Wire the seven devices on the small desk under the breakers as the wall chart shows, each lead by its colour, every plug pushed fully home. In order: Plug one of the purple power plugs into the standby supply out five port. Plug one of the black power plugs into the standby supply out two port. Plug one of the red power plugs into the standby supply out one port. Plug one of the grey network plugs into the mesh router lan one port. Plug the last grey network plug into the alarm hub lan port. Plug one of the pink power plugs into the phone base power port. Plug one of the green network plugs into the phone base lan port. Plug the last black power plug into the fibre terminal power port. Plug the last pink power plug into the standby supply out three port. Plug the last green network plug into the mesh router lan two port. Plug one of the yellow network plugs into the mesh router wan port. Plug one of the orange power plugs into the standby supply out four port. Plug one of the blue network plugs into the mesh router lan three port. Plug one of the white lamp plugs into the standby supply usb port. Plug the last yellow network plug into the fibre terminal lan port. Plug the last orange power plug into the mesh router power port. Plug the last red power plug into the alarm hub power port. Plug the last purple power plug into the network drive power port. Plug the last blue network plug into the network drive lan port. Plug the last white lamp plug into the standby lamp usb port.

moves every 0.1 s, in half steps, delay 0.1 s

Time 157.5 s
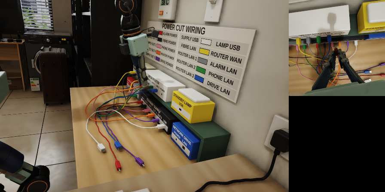C521 R505553431527595516549500413011e417435401

R535530508501520498500
R516516509501510498500
hold
hold
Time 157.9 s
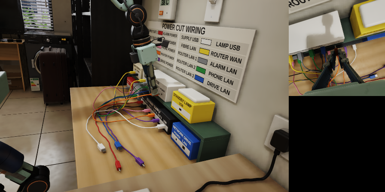C521 R513559432530595511536500407011e424441407

hold
hold
R504500501
R508500502502502501500
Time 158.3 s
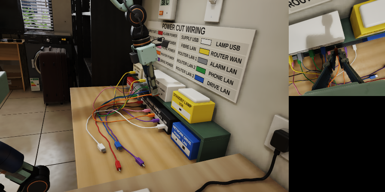C521 R513559432530595511536499407011e423441407

R510502503
R511500505
R513500506
R515498506
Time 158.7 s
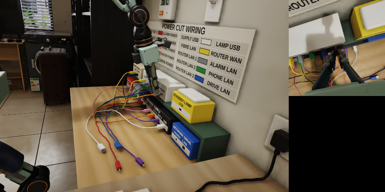C521 R515559433530595511535500406011e425442407

R519498507
R523498509
R521500508
R511500505
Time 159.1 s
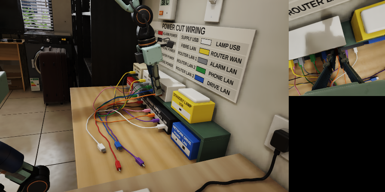C521 R517559434528595511535500406011e427443408

R504500501
R496500499
R494498498
R494498498
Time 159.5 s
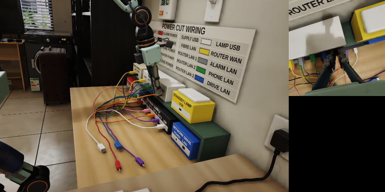C521 R517559433530595512535500406011e426443408

hold
hold
R494498498500500500514
R494498498500500500509
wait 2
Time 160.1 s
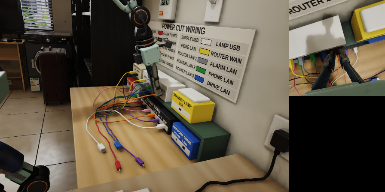C521 R516559433531594512535500406019e425442408

R495492496
R484474491500502500500
R471460477500512500500
R462456458500526500500
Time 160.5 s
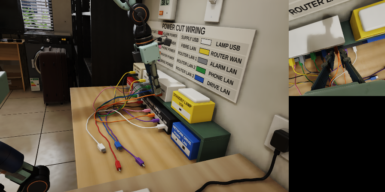C521 R516558433531594512535500406020e423440407

R461464441499534502500
R467480428499538502500
R471492421498540501500
R474498418498538501500
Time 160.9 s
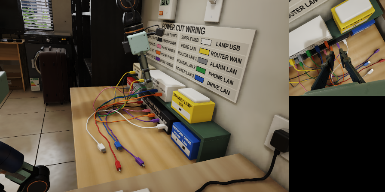C521 R508549422532594505515501401020e413434404

R474500418500538500500
R476502418500538500500
R474502418498540501500
R474502418498538501500
